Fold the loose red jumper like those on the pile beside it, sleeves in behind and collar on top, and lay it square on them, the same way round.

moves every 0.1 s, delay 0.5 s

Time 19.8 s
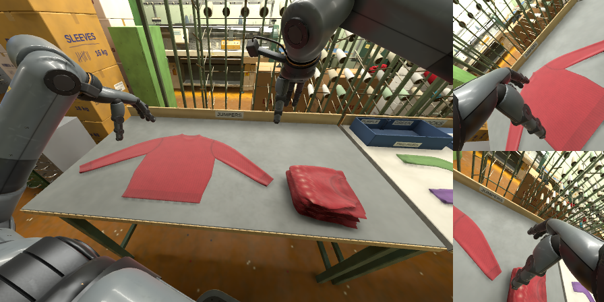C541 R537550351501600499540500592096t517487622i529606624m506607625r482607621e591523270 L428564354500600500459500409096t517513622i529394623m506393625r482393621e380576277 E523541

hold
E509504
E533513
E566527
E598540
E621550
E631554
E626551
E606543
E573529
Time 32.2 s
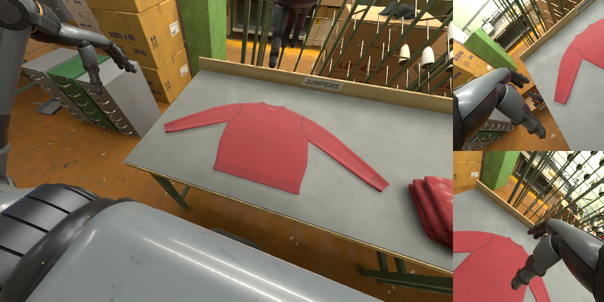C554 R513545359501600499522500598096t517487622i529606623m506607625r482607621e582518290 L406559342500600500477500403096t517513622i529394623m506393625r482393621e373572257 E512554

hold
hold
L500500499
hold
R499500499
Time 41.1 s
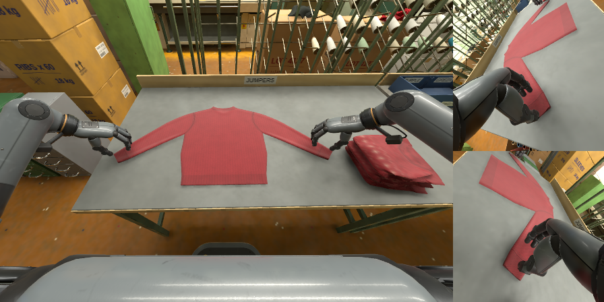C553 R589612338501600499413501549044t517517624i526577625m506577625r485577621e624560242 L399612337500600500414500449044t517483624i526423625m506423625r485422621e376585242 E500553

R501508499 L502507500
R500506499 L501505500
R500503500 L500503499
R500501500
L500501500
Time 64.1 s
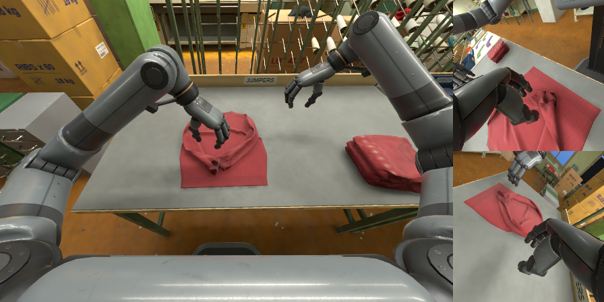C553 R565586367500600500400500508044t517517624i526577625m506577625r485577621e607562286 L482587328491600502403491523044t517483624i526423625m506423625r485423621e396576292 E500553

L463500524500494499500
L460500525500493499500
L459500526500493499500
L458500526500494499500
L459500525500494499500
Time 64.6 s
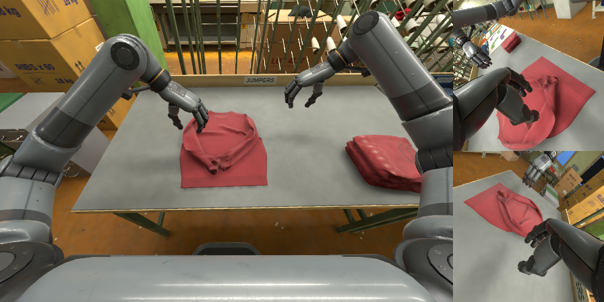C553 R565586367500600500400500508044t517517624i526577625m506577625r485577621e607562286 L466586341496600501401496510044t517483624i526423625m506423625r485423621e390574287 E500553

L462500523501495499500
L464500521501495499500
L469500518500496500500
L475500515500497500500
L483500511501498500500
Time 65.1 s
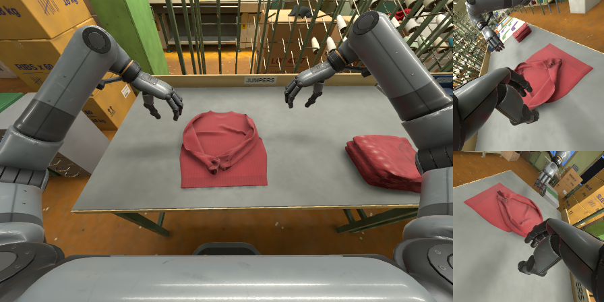C553 R565586367500600500400500508044t517517624i526577625m506577625r485577621e607562286 L444586355499600499400499498044t517483624i526423625m506423625r485423621e387572284 E500553

L490500507
L495499503500499500500
hold
L500500500
hold
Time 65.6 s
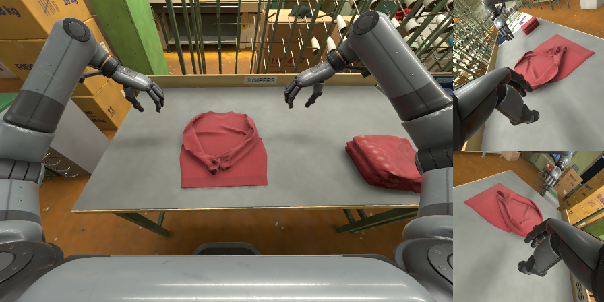C553 R565586367500600500400500508044t517517624i526577625m506577625r485577621e607562286 L429586365500600500400500492044t517483624i526423625m506423625r485423621e387569286 E500553

hold
L500500499
R498500499
R496500498
R492500495
R487500491
R482501488500499500500i500499500m500499500r500499500
R477501486
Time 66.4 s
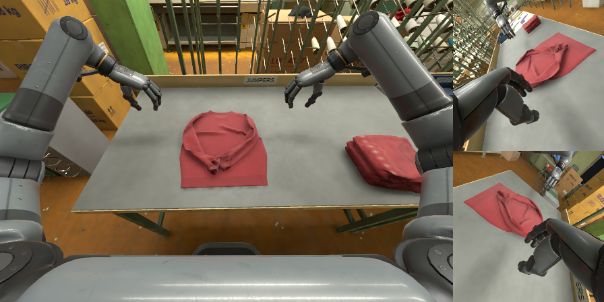C553 R565586367500600499400500508044t517517624i526577625m506577625r485577621e607562286 L427586366500600500400500491044t517483624i526423625m506423625r485423621e387569286 E500553

R473501483t500501500
R470501481500499500500
R467501479t500503500i500499500m500499500
R464502477t500501500
R462502476500499501500t500502500i500499500r500499500 L501500500
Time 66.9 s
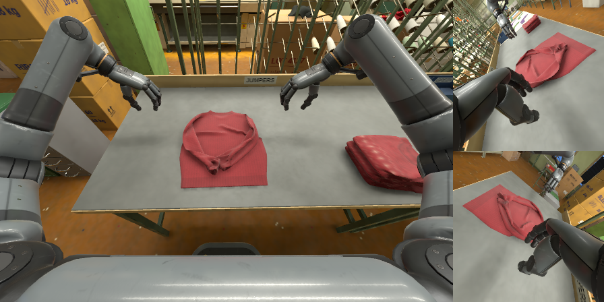C553 R558586362501600500400501507043t517517624i526577625m506577625r485577621e608563284 L427586366500600500400500491044t517483624i526423625m506423625r485423621e387569286 E500553

R462503476t501500500 L502501501
R462503476500499500500t500501500i500499500m500499500r500499500e497502503 L506502502500501500500
R461503476500499500500r500499500 L509503503500502500500
R462503477t500502500i500499500 L513504504500503500500r500501500
R462503477500499501500t500501500 L516505505500503500500
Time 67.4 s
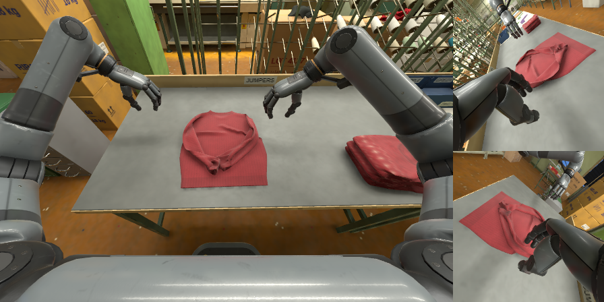C553 R540587351501600500400501506040t517519624i526575625m506576625r485576621e608566282 L427586366500600500400500491044t517483624i526423625m506423625r485423621e387569286 E500553

R464502479500498501500m500499500r500499500 L518506505500504500500
R466503480 L519507506501504500500
R467504481i500499500 L521507506501504500500t500499500i500501500
R467504481500499500500 L521508506500504500500
R466505481r500499500 L521509506500504500500
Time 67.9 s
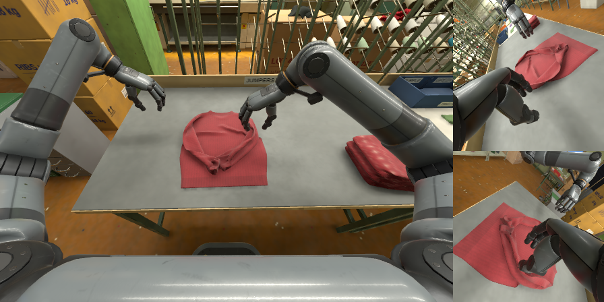C553 R518589339501600500400501505038t517520624i526574625m506575624r485575621e605569286 L432587367500600500400500494044t517484624i526423625m506423625r485423621e390570289 E500553

R464507481500499501500 L522509506500505500500
R463509480500499501500t500501500m500499500 L521509506500505500500
R464509480500499500500 L520509506500504500500
R465510481500499500500t500502500i500499500 L518509506501504500500m500501500
R465510482t500501500 L516509505501503500500
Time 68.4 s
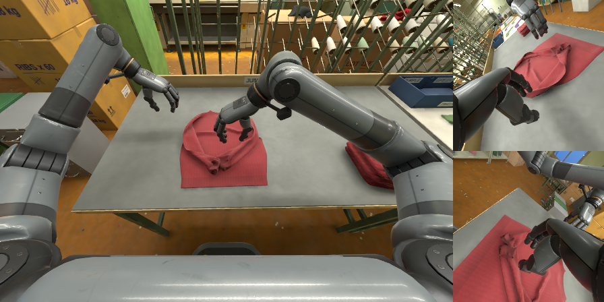C553 R499591328501600500400501502037t517520624i526573625m506574624r485574621e597571293 L443591371500600500400500502043t517483624i526424625m506423625r485423621e396572295 E500553

R468511483500499501500 L514508504500503500500
R471511485 L511508503
R475512488r500499500 L509508503500502500500
R479512491 L506508502
R484512494 L505509502501501500500
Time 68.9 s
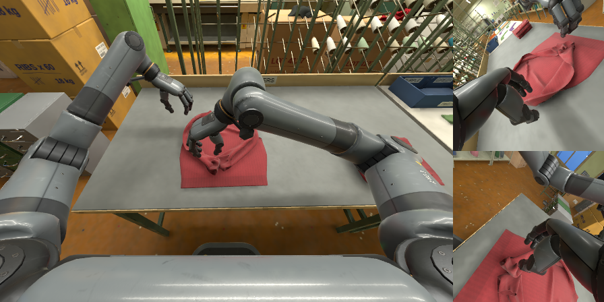C553 R479596318501600499400501500035t517521624i526573625m506573624r485573621e584575300 L454597374500600500401500510043t517483624i526424625m506424625r485423621e404573299 E500553

R488512496 L505510501500501500500
R490513497 L504510501500502500500
R490515497 L503510501
R491516497 L503509501
R493515498 L503508501500501500500
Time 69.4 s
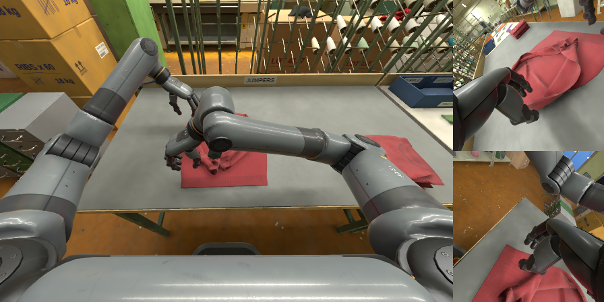C553 R465602311501600499400501500034t517521624i526572625m506573624r485572621e574579303 L459601375500600500401500514042t517483624i526424625m506424625r485423621e407574301 E500553

R495511499 L502507501
R497508499 L502505500e498498500
R498505499 L501502500e498498500
hold
hold
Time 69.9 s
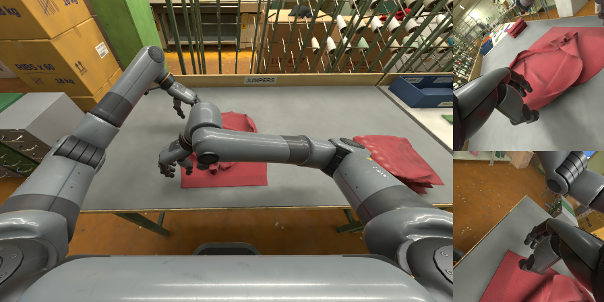C553 R459610309500600499400500500034t517521624i526572625m506573624r485572621e570582303 L461606376500600500401500516042t517483624i526424625m506424625r485423621e409576302 E500553

hold
hold
hold
hold
L501500500
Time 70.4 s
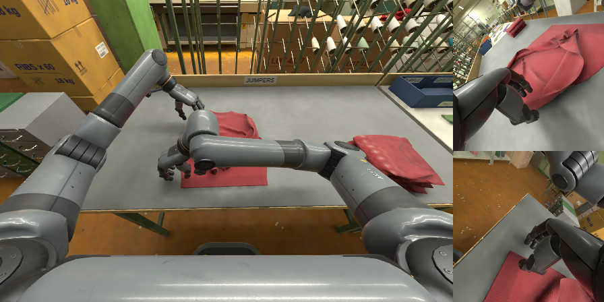C553 R458613309500600499400500500034t517521624i526572625m506573624r485572621e569583303 L462608376500600500401500517042t517483624i526424625m506424625r485423621e409575302 E500553

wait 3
R500501500500499499500 L500501499500501500500
R500502500 L500503499500502500500
R500503500500500499500 L501506500500503500500
R500505500 L501507500500504500500
R501506501500500498500 L501508500500505500500
R501506501 L501509500500505500500
R500506500501500498500 L501509500500504500500
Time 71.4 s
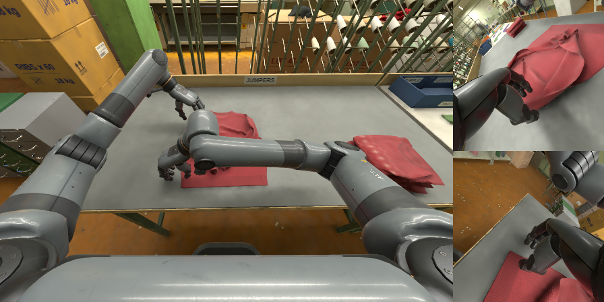C553 R458614309501600499400501499034t517521624i526572625m506573624r485572621e569583303 L462608376500600500402500518042t517483624i526424625m506424625r485423621e409575302 E500553

R500506500501500498500 L501508500500504500500
R500504500500500498500 L500506500500504500500
L500504499
R501502500
hold
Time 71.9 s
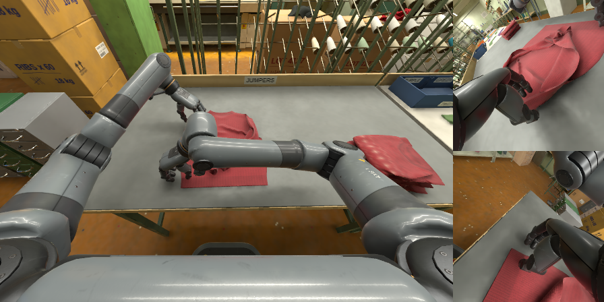C553 R458617310504600499400504499034t517521624i526572625m506573624r485572621e568583303 L463613376500600500403500526042t517483624i526424625m506424625r485423621e412576303 E500553

L500500500
hold
hold
R501503500
L501501500
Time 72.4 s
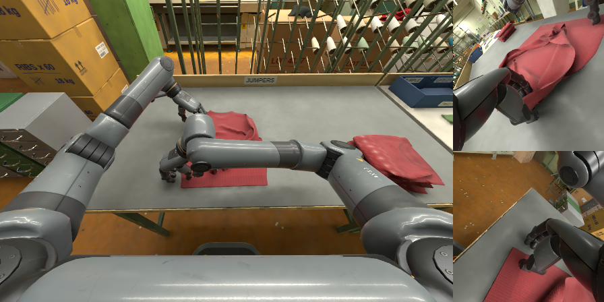C553 R458618310505600500400505499034t517521624i526572624m506573624r485572621e567583303 L463615376500600500405500530042t517483624i526424625m506424625r485423621e413576304 E500553

R501504500
R501505500t500502500i500498500m500498500r500498500 L500502500t500497500i500503500m500502500r500503500
R502505500t500505499m500499500r500495500 Lt500495500
R503505500t501511498i500495500m500497500 Lt500498500i500502500m500503500
R504505500t501520495i499489498m500495499r500496500 Lt500497500i500502500r500505500
R506505501t502520494i499487497m500494498 L502500500t501488498i499507499m500505499r501507500
R506505501t502523491i499484495m500492497r500497500 Lt500496500i500504500m500504500r500504500
R504503500t501513496i499491498m500494499r500496500 Lt501489498i500506499m500504499r500505500
R503502500m500496500 Lt502478493i499513497m500508498r500504500
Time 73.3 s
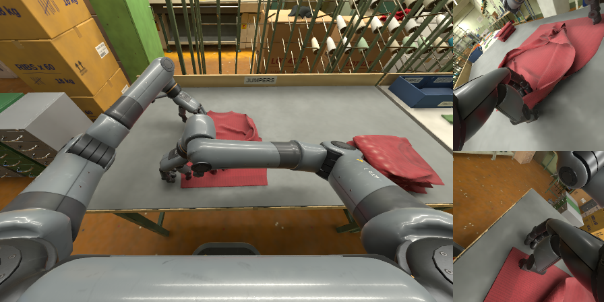C553 R458618310505600500400505499031t517524623i526572624m506571624r485569621e568583303 L463616376500600500405500530037t517480624i526426625m506426625r485426621e414576304 E500553

R503501500t501508497i499492498m500496500r500496500 L500499500t504465485i498520493m500512496r500505500
R504502500t501509496i499491497m500495499r500496500 Li499518494m500511497r500504500
R504502500t501508497i499491498r500496500 L501500500t502481491i499513495m500509498r500505500
R504502500t501506498i499492498m500497500r500496500 Lt503486493
R504502500t502509496i499490497m500497500 Lt503485493i499515495m500505499r500504500
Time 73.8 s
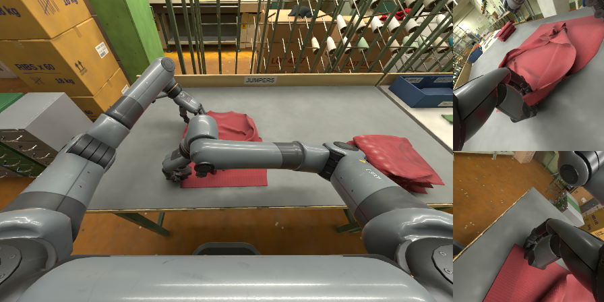C553 R460619310505600500400505499000t518548617i525558621m506562622r486564621e569583302 L463616376500600500405500530022t518470623i525433624m506431624r486433621e414576304 E500553

R504503500t502509496i499489497m500497500r500497500 Li499516495m500506499r500504500
R504503500t502512495i499488496m500496499 Lt503483492i499517494m500506498
R504503500t503513494i499487495m500496499r500498500 Lt503481490i498519493m500507497r500504499
R504503500t503517491i499485493m500495498r500498500 L501500500t503480489i498519492m500508497
R505503501t504520489i499482493m500494498r500498500 L502500500t504479489i498520492r500503500
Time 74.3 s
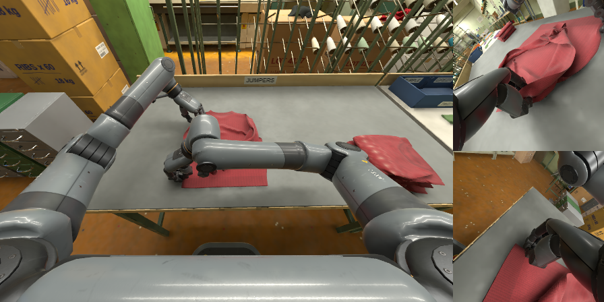C553 R461618310505600500400505499000t518549618i524557623m506557622r486559621e571583302 L464616376500600500405500530000t518452617i525440623m506442622r486440621e414576304 E500553

Rt504520488i499482492m500494497 Lt504478488i498520491m500509496
R503503500t505520488m500493497 Li498521491m500509496
Rt505520488i498481491r500498500 Lt504477488r500502500
hold
Lt504477487i498522491m500510496
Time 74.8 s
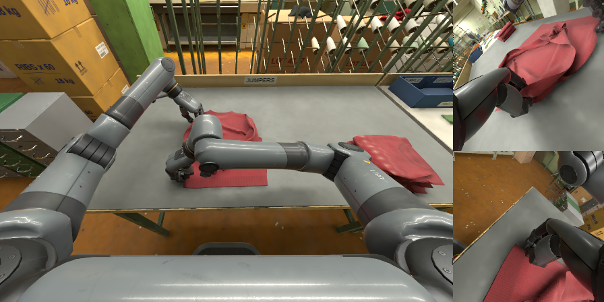C553 R463618310505600500400505499000t517550618i524557623m506555622r487556621e572583302 L464616376500600500405500530000t518453618i525441624m506443623r487444621e414576304 E500553

Rm500493497 L499500500i498523490
Lt504477486m500511495
Lt504476486r500501500
hold
Rt505521488
Li498524490m500511495
R501502500t504516492i499484494m500494498
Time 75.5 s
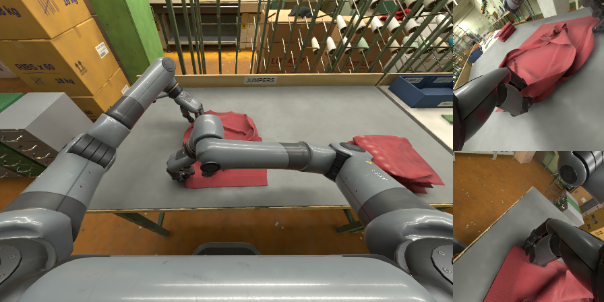C553 R463618310505600500400505499000t517551618i524556623m506554622r487553621e572583302 L464616376500600500405500530000t518452619i525440625m506444624r487447621e414576304 E500553

R501500501500500500500t503510496i499487496m500496499
R501498500500500502500t503508497i499489496m500497499 Li498524489m500511495r500501499
R501496500500500503500t502500500i500494498m500500499r500502500 Lt504475486
R501495500500500503500t500487503i500502500m500505501r499507500
R501496500500500502500t500482504i500505500m500507501r499508500 Lr500501500
R502499500500500502500r499507500
R503500500500500503500t500488502i501507501m500507501r499507500 Lm500512494
R504500500500500503500m500504501 Lt505474485
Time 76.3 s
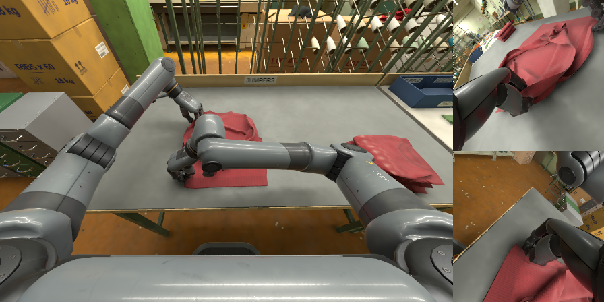C553 R464617310503600499400503499000t517549619i524557624m506555623r487553621e574584301 L464616376500600500405500530000t517453619i525441625m506444624r487448621e414576304 E500553

R504500500500500503500t500494500i501506500m500506500r499506500
R503499500i500503500m500503500r500503500
R502500500500500501500t500496500i500503500m500504500r500503500
R501501500500500501500i500502500
R501502500
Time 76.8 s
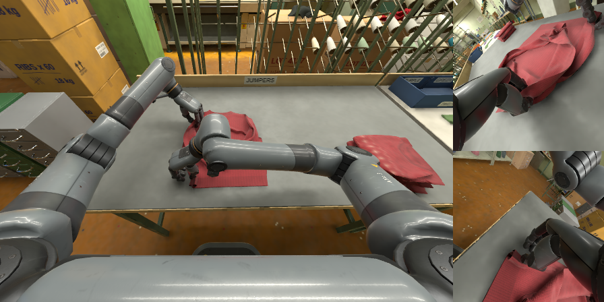C553 R465616310498600499400498499017t517530623i525564625m506564625r486564621e577585299 L464616376500600500405500530000t517452620i525441625m506444624r487449621e414576304 E500553

R501503500t500498500
R500505500
R500506500t500498501
R500507500t500497501
R500508500
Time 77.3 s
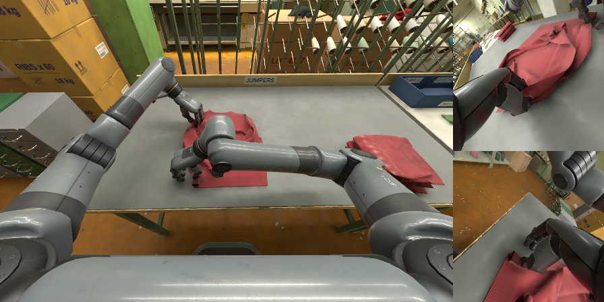C553 R466617310495600500400495499026t517526623i525568625m506569625r486568621e579585298 L464616376500600500405500530000t517452620i525441625m506444624r487449621e414576304 E500553

hold
Rt500497501
hold
Rt500496501
hold
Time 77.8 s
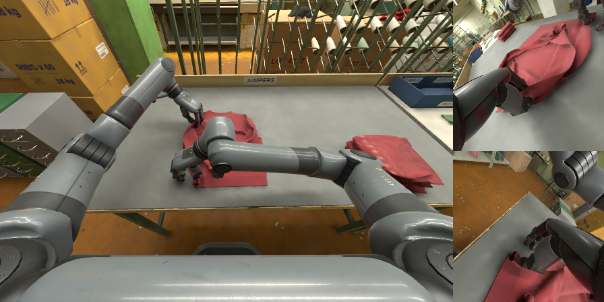C553 R465617310496600500400496499026t517526623i525568625m506569625r486568621e578586298 L464616376500600500405500530000t517452620i525441625m506444624r487449621e414576304 E500553

R500507500499500501500
R499506500499500502500
R498506500t500496501
R497505500
R495506500
R494506500t500499501
R494506500t500502501
R493507500t501504500
R492507499t501506500
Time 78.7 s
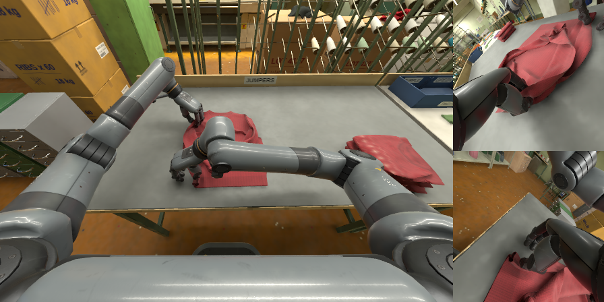C553 R464617310495600500400495499029t517523624i525568625m506569625r486568621e578586298 L464616376500600500405500530000t518452620i525441625m506444624r487449621e413576304 E500553

R491508499t501507499
R490508499500500502500t501508499
R491508499t502508499
R492508499t502508499
R492508499499500501500t502507499
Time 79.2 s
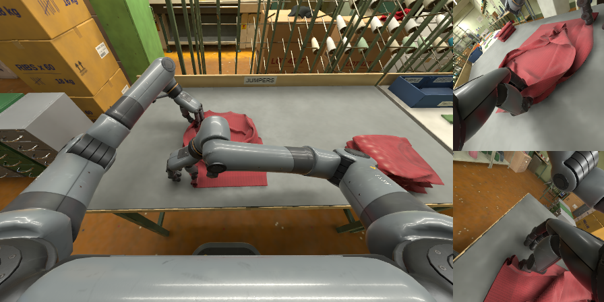C553 R461617310495600500400495499033t516519625i525568625m506569625r486568621e574586299 L464616376500600500405500530000t518452620i525441625m506444624r487449621e413576304 E500553

R493508499t502506499
R495508499
R496508499t502503499
R497507500t502502500
R498504500t502500500
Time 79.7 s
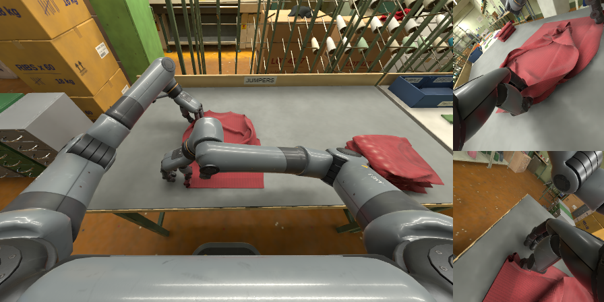C553 R457617310494600500400494499027t516525624i525568625m506569625r486568621e570587300 L464616376500600500405500530000t518452620i525441625m506444624r487449621e413576304 E500553

R499501499t501499501r500501500
R500498499500500500500t501498501
R500495500500500499500t501497501
R500494500t500496501 L501500500
R501495500t499496500i500501500m500501500r500501500
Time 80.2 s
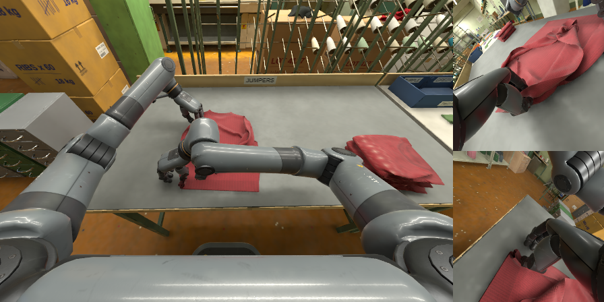C553 R455617309494600500400494499023t517529623i525568625m506569625r486568621e569587301 L464616376500600500405500530000t518452620i525441625m506444624r487449621e413576304 E500553

R502497500500500499500 L501500500500501500500
R504499501t499497500i500503500m500503500r500502500
R505500501m500502500
R506500502t499497500i500503500m500503500r500503500
R507500502500500499500
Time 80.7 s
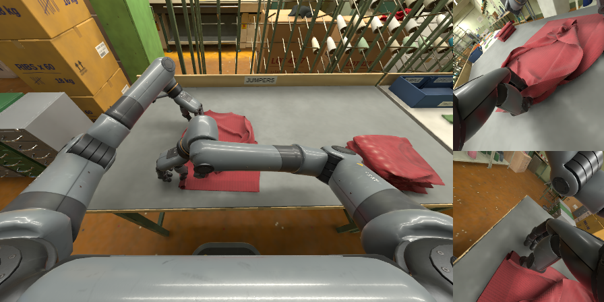C553 R455615309495600500400495499026t518526624i525568625m506569625r485569621e569586301 L464616376500600500405500530000t518452620i525441625m506444624r487449621e414576304 E500553

R507500501t500497500i500502500m500502500r500502500
R505500501
Rt500499500
hold
hold
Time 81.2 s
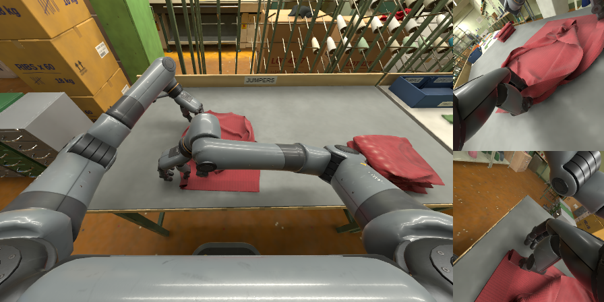C553 R458615310496600500400496499034t517522624i526572625m506572625r485572621e571585301 L464616376500600500405500531000t518452620i525441625m506444624r487449621e414576304 E500553

L499500500
hold
hold
R498500500
R496500500
R493500499
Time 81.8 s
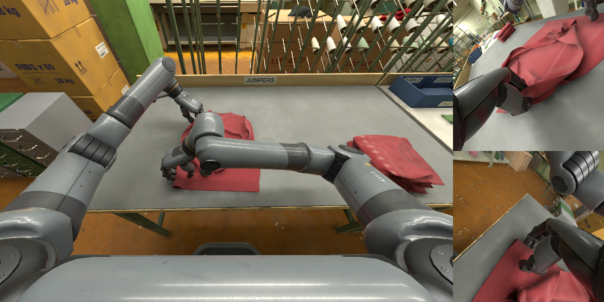C553 R459615310497600500400497499037t517520624i526573625m506574625r485574621e572585301 L464616376500600500405500531000t518452620i525441625m506444624r487449621e414576304 E500553

R491500499
R490500500
R490500500
R492500500
R495501500
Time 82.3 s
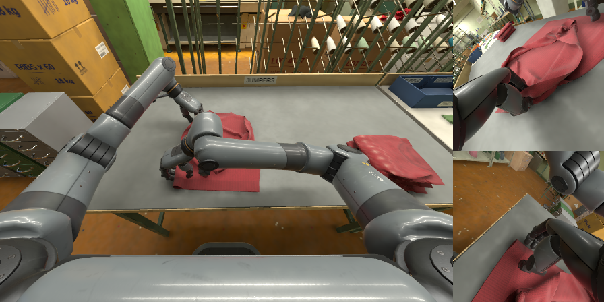C553 R458615310497600500400497499037t517520624i526573625m506574625r485574621e570585301 L464616376500600500405500531000t518452620i525441625m506444624r487449621e414576304 E500553

R497501500
R499502500
R500504500
R501506500
R501507500
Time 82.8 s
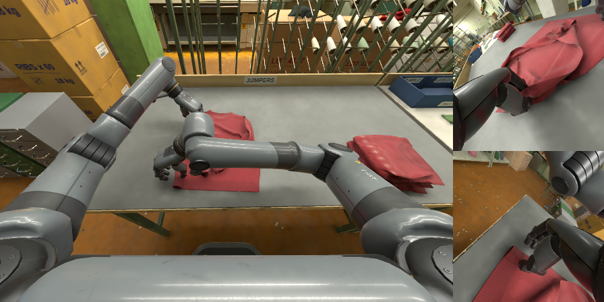C553 R453615310497600500400497499037t517520624i526573625m506574625r485574621e566585302 L464616376500600500405500531000t518452620i525441625m506444624r487449621e414576304 E500553

R500507500
R500506500
R501507500
hold
hold
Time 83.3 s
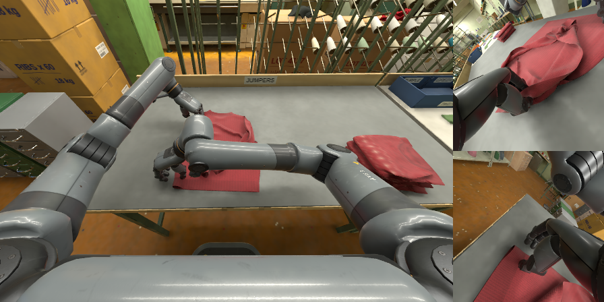C553 R453617310497600500400497499037t517520624i526573625m506574625r485574621e566586302 L464616376500600500405500531000t518452620i525441625m506444624r487449621e414576304 E500553

hold
R501506501t500502500i500499500m500499500r500496500
R502506501t501507499i500496499m500497499r501494500
R503506501t501500500i500499500m500499500r500497500
R503505500t501509499i500495499m500497499r500497500
R503505500t500500501i500500501m500498501r500500499
R503505500t500502501i500496500m500495500r500498500
